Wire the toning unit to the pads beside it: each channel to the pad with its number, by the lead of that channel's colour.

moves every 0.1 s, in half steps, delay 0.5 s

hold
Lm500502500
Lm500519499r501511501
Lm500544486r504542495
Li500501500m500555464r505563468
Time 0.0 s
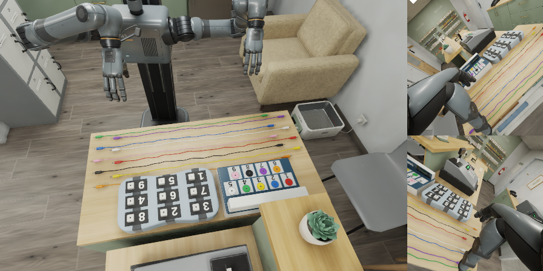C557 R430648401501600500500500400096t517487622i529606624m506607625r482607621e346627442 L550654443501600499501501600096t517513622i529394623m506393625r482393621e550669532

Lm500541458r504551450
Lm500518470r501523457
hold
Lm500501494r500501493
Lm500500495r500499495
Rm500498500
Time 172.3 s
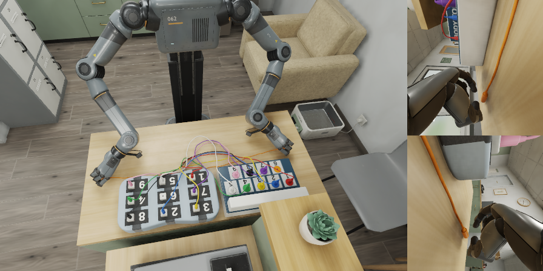C557 R390731345424564492491477403010t517528608i526565609m506544575r487541567e383665440 L608731384576564507473523593010t517472607i526435609m506456575r487459566e597669479

Lt501500501
hold
Rt502501501i500497500 Lt502498501i500502501
R500502500t501504501i499495500 Lt501496500i499504500
Rt501504500 L503502501t501496500i499505500
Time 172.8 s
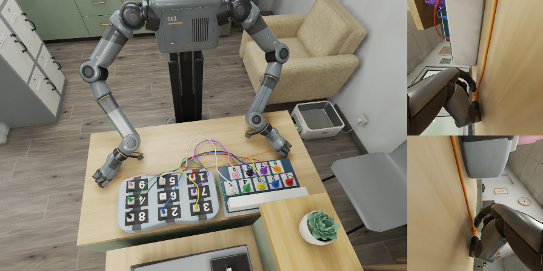C557 R390736345423564493490477403009t516529607i526565609m506544575r487541567e385667439 L608735384576564506474523594009t516472607i526435609m506456575r487459566e595671479

Ri500495500 Li500505500
R500502500i499494500 Li500505500
Rt500502500 Lt500498500i499505500
Rt500499500 Lt500498500i499505500
Rt501500499i500498498m500500499r500500499 Lt500501499i500501499
Rt501503498i500496497m500500497r500500497 Lt501498499i500503498m500500498r500500499
Rt501504498 Lt501497498i500504497m500500497r500500497
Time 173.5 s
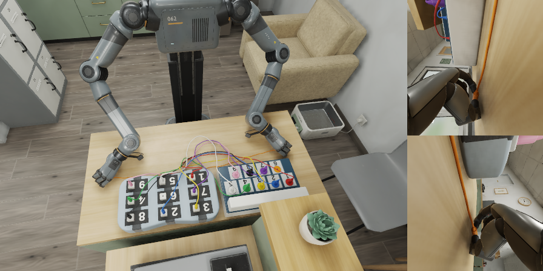C557 R390736345423564493490477403003t517532608i525560609m506544575r487541567e385667439 L608735383576564506474523594003t517468607i525440609m506456575r487459566e595670479

Rt501505498i500496498m500500497r500500497 Lm500500497
R501500502t501506498i500494497m500500497r500500497 L498500501t501494498i499506498m500500497r500500497
R501492502t501511496i499489494m500500497r500500497 L498492501t502489496i499511495m500500497r500500497
R500478500499500498500t503517492i499484490m500500497r500500497e489486498 L500480500t503483492i499516490m500500497
R503460498498502497500t502513494i499487492m500500497r500500497e483478499 L502462499498498504500t502487494i499512492m500500497r500500497
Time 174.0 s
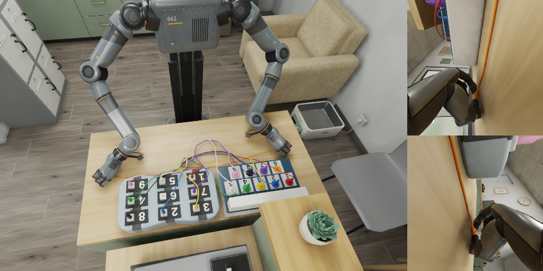C557 R390736345423564493490477403002t517532607i525557609m506544574r487541566e385667439 L608735383576564506474523594002t517468607i525442609m506456575r487459566e595670479

R512444497496504491500t502508497i499491495m500500497 L499446496495494510500t502492496i499508495m500500497
R524422494493508478500t502507497i499492495m500500497r500501497 L496424491489490519500t503493497i500507496m500500497r500499497
R537408490491510468500m500500497 L496406486482486531500m500500497e525470512
R545400488488514460500 L494402483476482540500m500500497r500499498e524470511
R552402485486516457500m500501498r500501499 L493408478473480544500
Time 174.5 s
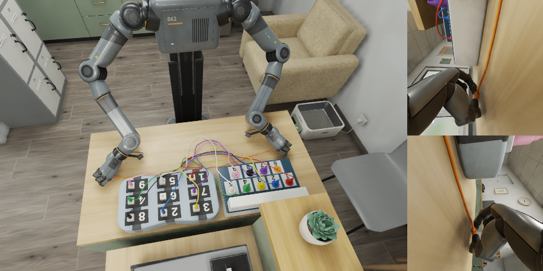C557 R390734345424564493490477403000t517534607i525557609m506544569r487541561e384666439 L608733384576564506474523594000t516467607i525444609m506456570r487459561e596670479

R562418481484516453500e505496490 L491428475473480544500
R570436479483518449500e515506486 L489448472472480545500
R572456479482520447500e525520486 L489466472473480546500
R575468480482518447500e528528489 L489476472473480546500
R575482480482518447500t502508497i499491495e533532493 L487484473472480545500
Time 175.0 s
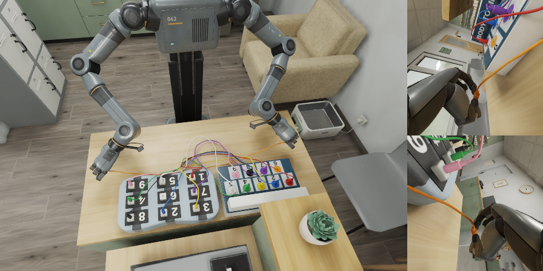C557 R398713343440580493476474407000t517534607i525557609m506544564r487542557e378660440 L606712380559581503458528587001t517467607i525443609m506456565r487458558e602663482

R577490479482518447500t502510496i499489494e537536495 L487488473472478545500t502492496i499508495m500499499r500499499
R575498480482518447500t503512495i499488493e539538498 L488492474472480545500t502493497
R577502479481518445500t503513494i499486491e542540502 L487498473472480545500t502492496
R578504478481518448500t504515492i499485489e544540505 L487500473473480546500t502490496i499510494
R577504479482516450500t504517491i499483488 L484502472472480545500t502493497i500507496
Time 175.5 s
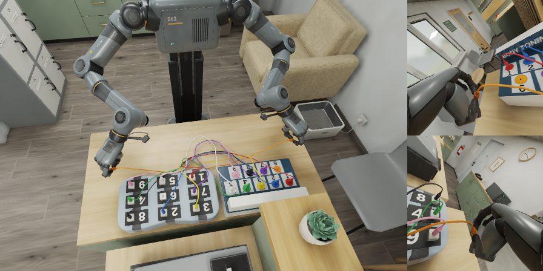C557 R419697337483597485449478417001t517534607i525557609m506545563r486543556e383663437 L602699372520597487432524569001t517467607i525444609m506456564r487458557e601665483

R567502482485514455500 L486502475476482540500
R553502487489512464500 L489502479480486532500
R537502490490508478500t504515492i499485489 L492500484484490523500
R523502495493504485500t503511495i499489492r500501499 L495500492490492514500
Rt502507497i499492495 L498500497495496508500
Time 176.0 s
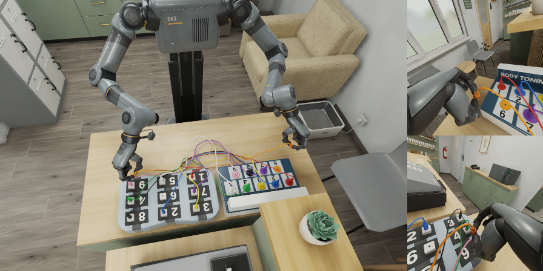C557 R442696331528590467428497431001t516534607i525556609m506545563r486543556e394673436 L597697364483590461413505549001t516467607i525444609m506455563r486457556e595672484

hold
hold
Rt503507497r500500501
R503500498 L496500498
R516502487 L487502484
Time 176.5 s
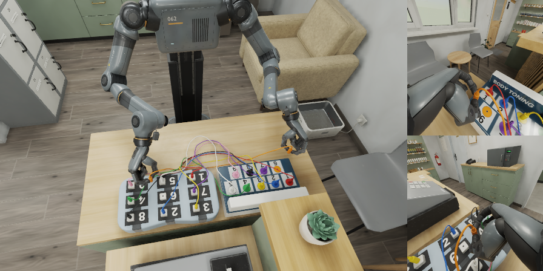C557 R456696327549575455423512437001t516534607i525556609m506545563r486543556e403680438 L594697358466575443409488539001t516467607i525444609m506455563r486457556e588679484

R531508478 L478508469
R533520474500502500500 L474520464
R528530477e524498482 L478530469
R516540487e512500492 L487540484
R503544498 L495544496
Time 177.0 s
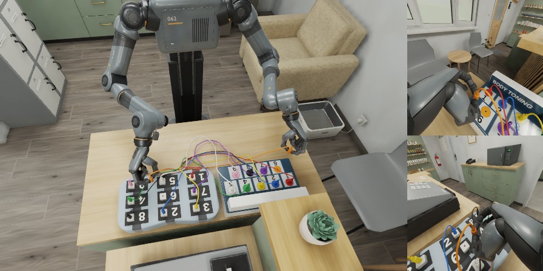C557 R456696326549574455423513437001t517534607i525556609m506545563r486543556e404680438 L593697358465574442409487538001t516467607i525444609m506455563r486457556e587679483

R499536503 L498538504
R499528503t501508497i499491495 L499526503
R500518500 L500516500
R500510500 L500510500
hold
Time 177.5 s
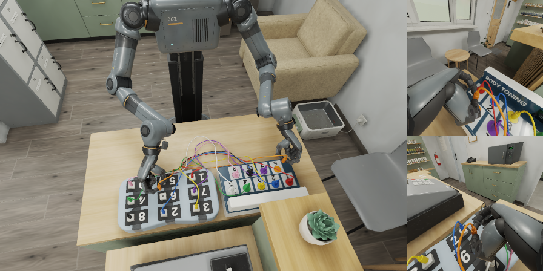C557 R463703321549575455423513438001t517534607i525556609m506545563r486543556e410680433 L588704350465574443409486538001t517467607i525444609m506455563r486457556e583681477

hold
R500500500
R500500500 L500500500
hold
hold
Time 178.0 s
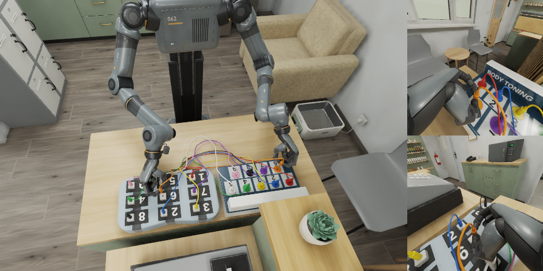C557 R463709321549574454423513438001t516534607i525556610m506545563r486543556e411681434 L588711350465574443409487538001t517467607i525444609m506455563r486457556e581683478

R501504494 L497504492
R505510490501498497500 L496510486502500499500
R507510488 L495510489
R505508492500500500500 L496508493e502498496
R502508499 L496508498
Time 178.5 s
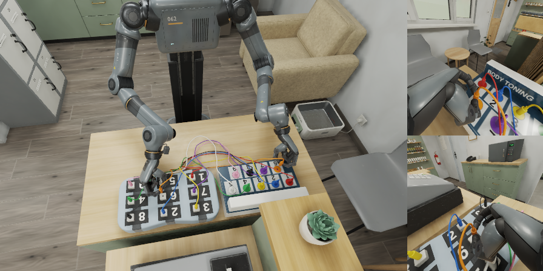C557 R463709321549574454423513438001t516534607i525556610m506545563r486543556e411681435 L588711350465574443409487538001t517467607i525444609m506455563r486457556e581683478

R501506502 L500508500
R499506503 L501508502
R500508500 L498508501
R499508498 L498506501
R500506500 L500506500
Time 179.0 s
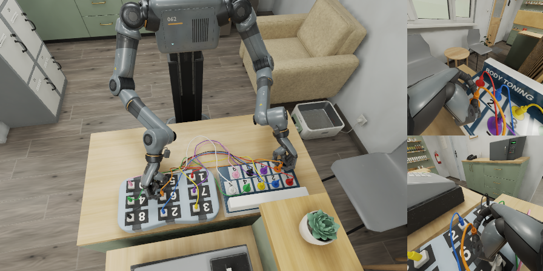C557 R464712319550574455423514437001t516534607i525556610m506545563r486543556e413681433 L587713348465575443409487538001t517467607i525444609m506455563r486457556e580683475

Rt502509497i499490495
Rt502510496i499490494 Lt502492497i499508495
Rt503511495i499488493 Lt502490496i499510494
Rt503513494i499486491 Lt503488494i499512492
Rt504516492i499484489 Lt503486493i499514491
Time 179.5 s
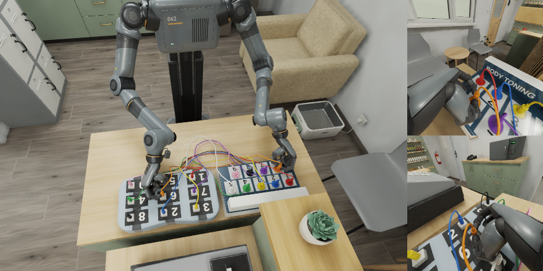C557 R464714319550574455423514437001t516534607i525556610m506545563r486543556e413681434 L587715348465574443409487538001t517467607i525444609m506455563r486457556e580683475

R500506500t505518490i499482487 L500506500502500499500t504483492i499516489
R500512500t505520489i499480486 L501510502505500497500t504482490i499517487
R500514500501500502500 L501512502510500493500
R500516500505500504500 L502514499514500489500
R501514497507500507500 L502512499514500489500i499517488
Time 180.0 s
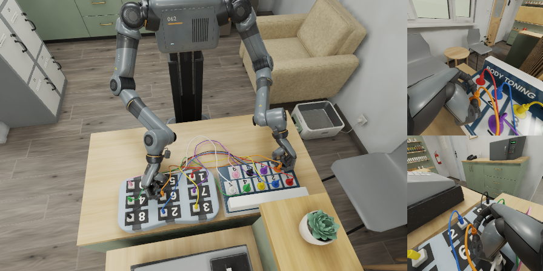C557 R464714319550574455423513437000t516534607i525556610m506545563r486543556e413681434 L587715348465574443409487538001t517467607i525444609m506455563r486457556e580683475

R500510500510500512500 L503508501513500491500
R500510500513502516500 L503508501517500489500
R500510500514502517500 L502508499522500486500
R500510500510500512500 L502506499518500488500
hold
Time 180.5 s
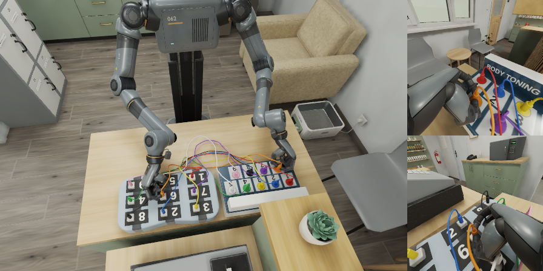C557 R464715319549575456423513437000t515534607i525556610m506545563r486543556e414681433 L587716348470580449408490538001t517467607i525444609m506455563r486457556e580682473

hold
R498514501501500497500 L503514501497500502500
R498520501499500496500t506523487i498478483 L503518501493500504500t504478488i499519486
R498524501t506524486i498477482e493502504 L501522502t504478487i499520485
R500528500e497500502 L502526499501498502500
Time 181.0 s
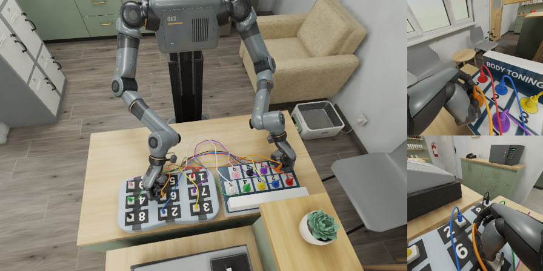C557 R464715319539584462422509439000t515534607i525556610m506545563r486543556e417679429 L587717349478589460407493537001t517467607i525444609m506455563r486457556e580680467

R500532500 L502530499
R500534500503500501500 L501528497t504477487
hold
Lt505484492i499519487
R499524503 L490512495i499518489
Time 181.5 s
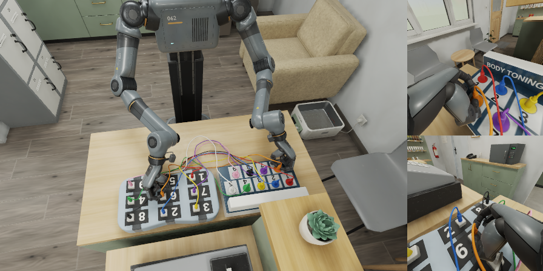C557 R464715319541582461422510438000t515534607i525556610m506545563r486543556e416679429 L587717349476587457407493537001t517467607i525444608m506455563r486457556e580680468

hold
L490512495
R499518503 L493508497t504491495i499511492m500501503r500501502
R499512503 L499502498t502504501i500498499m500500506r500503506
R499510503 Lt501513504i501488502m500502508r500501507
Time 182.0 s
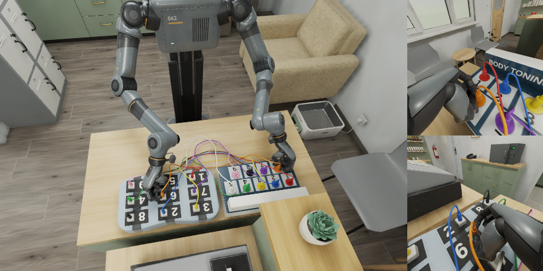C557 R464717319541582460422510438000t515534607i525556610m506545563r486543556e416679430 L589720349477587457407492536000t516457604i524448606m506455563r486457556e579681469

L497500499500502500500t501515504i501487502m500500506r500500507
R499510503 L497500499t501515505i501490502m500500506r500500507
Lt501512503m500500504r500501505
Lt501508502r500501503
R499508503t506522487i499478483 L499502498t500507501r500500502
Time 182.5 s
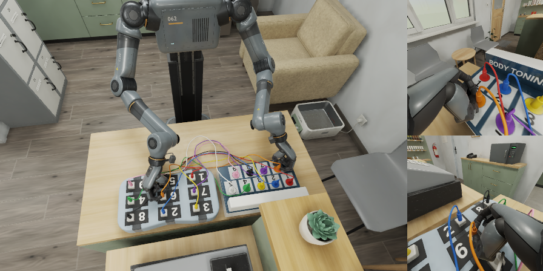C557 R464717319541582461422510438000t515534607i525556610m506545563r486543556e416679430 L589720349476587458407492536000t516458604i524448606m506455567r487459560e580681469

R499506503i498478484
R499502503t505521488 Lt500504501r500499500
R499496503i498479485 Lt500502501
Lt500500501
Lt500499501r500500499
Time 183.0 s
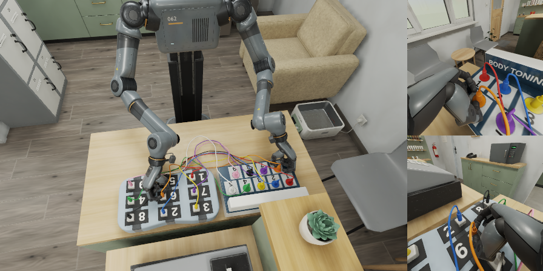C557 R464717319541582461422510438000t515534608i525556610m506545563r486543556e416679430 L589719349476587458407492537010t518472607i526436609m506456575r487460568e580681469

hold
Lt500498499
Rt505521488 Lt499498500
R500502500t505515492i499485489m500499503r500499502 Lt499498500
R498508501t503503498i500498496m500498507r500499505 Lt499498500r500500499
Rt502494500i501507498m500500507r500497507 Lt499498500
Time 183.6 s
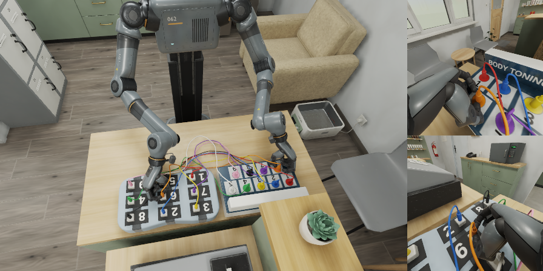C557 R464716319541583462422511439000t515534608i525556610m506545563r486543556e416679430 L589719349476587458407492537012t518475608i526436609m506456575r487459567e580681469

R500504500t502493501i501509499m500499508r500499506 L502502499t499498500
R499498498t501493500i501509500m500500506r500499505 Lt499498500
R499492498t500497500i500503501 L503498501
R493484507r500499502 L508490509t500498499
R485472514t500501500 L514478517e518494517
R479458519 L516460521t501500500e524490518
R478446517 L514446522t500501501e521488515
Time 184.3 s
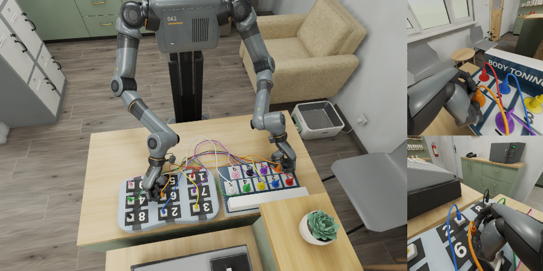C557 R464717319541583462422510438006t517530608i525562608m506544571r487541563e416679430 L588719349476587458407492537010t517473607i526436609m506456575r487459567e580681469

R483432511 L511432517e520486509
R490428507 L508424509e519484500
R495444503 L505440504
R498464501 L504462502
R498480501 L503480501
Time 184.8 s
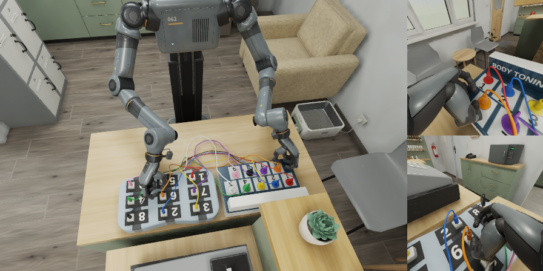C557 R461711321541583462422510438010t517528608i526565609m506544575r487540567e412679432 L591714352476587458407492537008t517471607i526436609m506456575r487460566e583680472

R498490501 L501490502
hold
R500498500 L500498500
hold
hold
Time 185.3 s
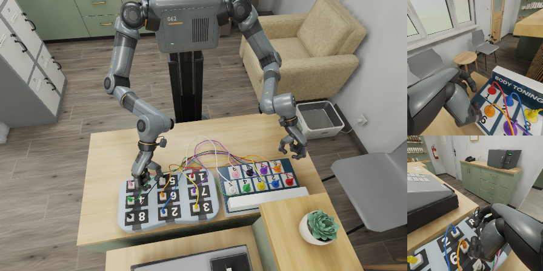C557 R458695323541583462422510438009t518528608i526565609m506544575r487540567e409677430 L593698355476587458407492537009t517472608i526436609m506456575r487460566e587676473

hold
R499500503 L499500503 B501500500
R500500507 L498500508 B503500500
R499500513e490500507 L497500514 B507500500
R498502518e488502510 L498500518 B510500500
R497502521e488506515 L497502521 B512500500
